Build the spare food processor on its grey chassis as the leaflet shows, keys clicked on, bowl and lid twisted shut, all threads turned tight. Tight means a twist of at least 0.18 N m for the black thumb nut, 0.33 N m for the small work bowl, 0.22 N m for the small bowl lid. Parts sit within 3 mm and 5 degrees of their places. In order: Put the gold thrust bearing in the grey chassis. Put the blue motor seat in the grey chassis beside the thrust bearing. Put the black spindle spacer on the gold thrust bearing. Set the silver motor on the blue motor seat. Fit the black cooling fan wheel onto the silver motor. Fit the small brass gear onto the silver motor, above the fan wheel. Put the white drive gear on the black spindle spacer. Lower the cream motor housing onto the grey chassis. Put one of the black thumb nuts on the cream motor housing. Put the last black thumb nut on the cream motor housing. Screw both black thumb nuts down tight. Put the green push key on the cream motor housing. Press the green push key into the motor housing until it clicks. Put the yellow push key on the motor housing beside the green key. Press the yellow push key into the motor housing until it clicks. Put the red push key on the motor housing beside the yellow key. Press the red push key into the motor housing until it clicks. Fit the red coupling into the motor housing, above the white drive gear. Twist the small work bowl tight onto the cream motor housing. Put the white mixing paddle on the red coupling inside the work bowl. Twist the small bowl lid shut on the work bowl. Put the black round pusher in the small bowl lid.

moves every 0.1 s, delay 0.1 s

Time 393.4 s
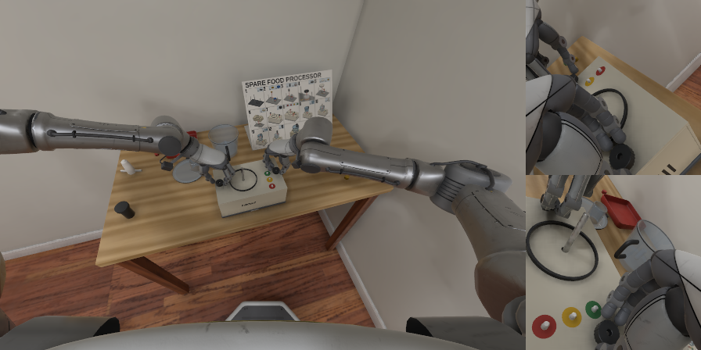C552 R514639363500600501412500548030t515527634i525573635m506574635r489545564e612584307 L464639350500600500401500483032t515474634i525427635m506426635r489455563e373549303 E500552

R501498499499463501500t500499500r500499505 L502499496501464499500r500501506
R501498499499458500500e480480520 L500500498502458500500r500500504
R500498499499453500500r500499502 L500500500502453499500
R499498498499449500500r500500501 L500500500502448499500
R500498498498446500500 L500500500502446500500e521551502
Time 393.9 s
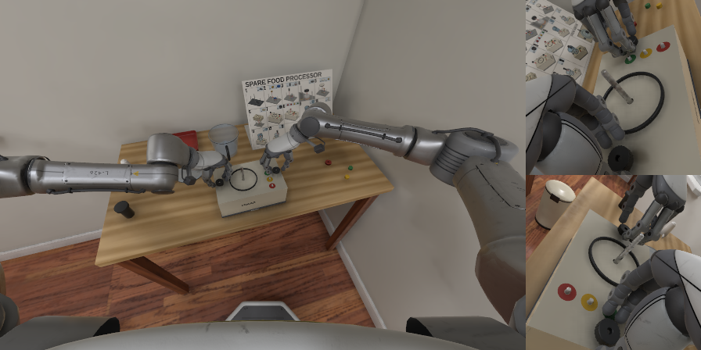C552 R514639363500600501404500473033t515526634i525575635m506576635r489543571e601575317 L465639349501600500440500420033t515474634i525425635m506424635r489457571e370575293 E500552

R500498499498445500500 L501500500501445501500
R500500499499445500500 L501501500501445501500
R500504498499445499500 L501504499501445502500e550543520
R500504498499458498500 L501504498501458502500e542531516
R500501498499479498500 L501502498500480502500
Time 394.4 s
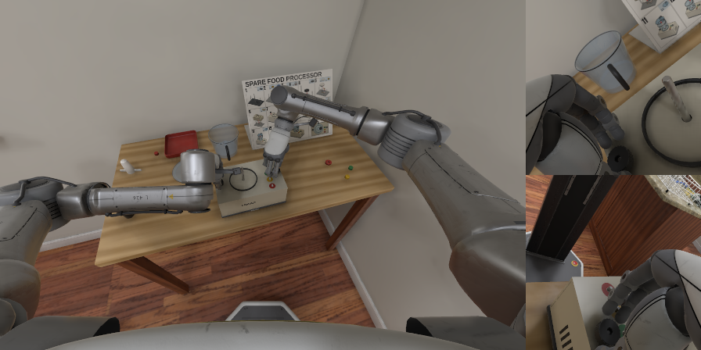C552 R514640362498600499470498405033t515526634i525575635m506576635r489544571e574573326 L464640350501600501535501406033t515474634i525425635m506424635r489457571e389597299 E500552

L501500498500494502500
R501498498
hold
R501499498500501500500t500502500i500498500m500497500 L500499499500501501500t500497500i500502500m500504500
R500499498500502500500t501503500i500496500m500496500 L500499499500502500500t501496500i500504500m500505500
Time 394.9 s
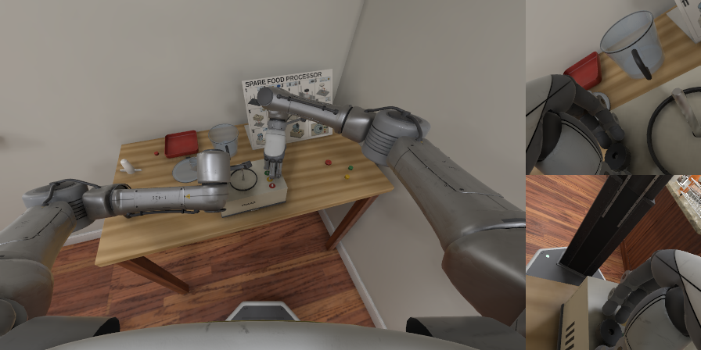C552 R514640362500600498480498402033t515526634i525575635m506576635r489544571e572573326 L464640350500600502544502410033t515474634i525425635m506425635r489457571e391598300 E500552

R500499498501502500500m500496500 L501499499500503500500m500505500
R501499498501503500500t500503500i500496500m500496500 L501499499500503500500t501497500i500504500m500504500
R501499498500503500500t500501500i501500500m500499500 L500499499500502500500t500501500i500499500m500501500
R501499498500503500500t501513497i500496499m500495498r500500498 L500499499500502500500t500492498i500502499m500504498r500500499
R501500498500514500500t502525492i499490497m500490496r500500497 L501499499500514500500t502480494i499508498m500509496r500500497
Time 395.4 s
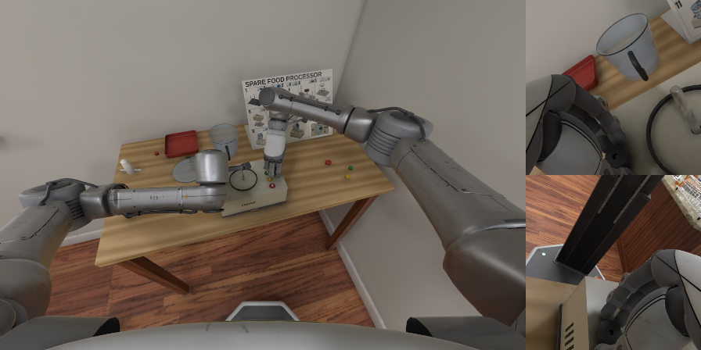C552 R514640362500600499475499403026t515528634i526571635m506570635r489544571e574573326 L464640350500600501540501409025t515471634i525429635m506431635r489457571e390597300 E500552

R501500498500534501500t504534487i498485495m500486494r500500497e530504493 L501499499500535500500t503468488i498515496m500514494e469474490
R500499497500548501500t503532487r500500497 L500499498501549500500t503467487i498513496m499513494r500500497
R501499497500553501500t503533487i498487496m499488495r500500497 L500499498501553500500t504466486i499511496m499514494r500500497e459458484
R501499497500554501500t503531488r500500497 L500498499500554499500t503470488i499509496r500500497
R501499497501554501500t503528490i498489497m500490497r500501497 L500499499499554499500t502473490i499508497m500512495r500500497
